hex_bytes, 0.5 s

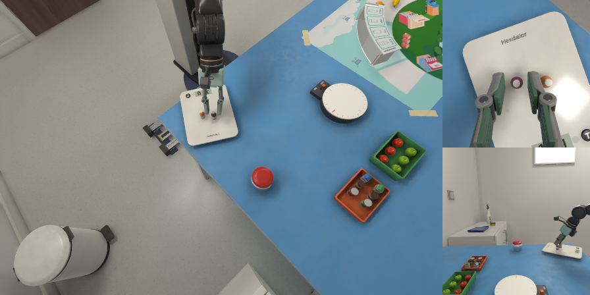R -65 611 398, -5 86 -51, -100 0 9, 28. Base. Camera 677, -6 92 40, 100 6 0

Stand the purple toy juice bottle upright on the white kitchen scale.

8897FB4C97F07277F84FD800800800
